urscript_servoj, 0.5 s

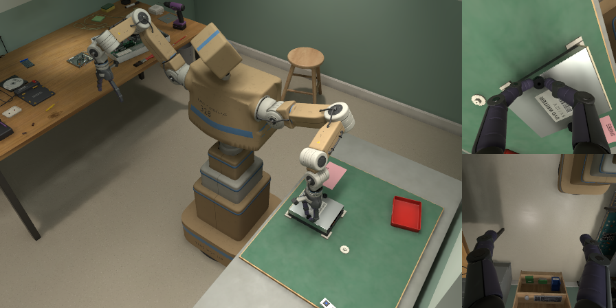R joints -3 146 9 97 -78 55 21, 309 -468 268, 0 0 -100, 0 100 0, 126, tips 0 -74 146, 0 74 147. L joints 5 117 -15 104 -71 23 163, 258 573 79, 0 0 -100, -52 -85 1, 15, tips 0 16 146, 0 -16 146. Torso joints 393. Base. Camera 1207 914 1386, -57 -43 -70, -59 81 -2
servoj([-0.0531, 2.5521, 0.1558, 1.6909, -1.3569, 0.9578, 0.3734]) # right
rq_move(0) # right
set_thumb([0.000, -0.074, 0.146]) # right
set_index([0.000, 0.074, 0.147]) # right
servoj([0.0839, 2.0365, -0.2551, 1.8221, -1.2345, 0.3995, 2.8428]) # left
rq_move(224) # left
set_thumb([0.000, 0.016, 0.146]) # left
set_index([0.000, -0.016, 0.146]) # left
set_torso([0.393])
set_base([0.000, 0.000, 0.0000])

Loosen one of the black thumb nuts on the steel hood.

servoj([-0.0526, 2.5558, 0.1543, 1.6868, -1.3587, 0.9618, 0.3688]) # right
servoj([0.0404, 2.1474, -0.3489, 1.8556, -1.0539, 0.4525, 1.7955]) # left
rq_move(210) # left
set_thumb([0.000, 0.019, 0.146]) # left
set_index([0.000, -0.019, 0.146]) # left
set_torso([0.392])
set_base([0.000, 0.000, -0.0001])
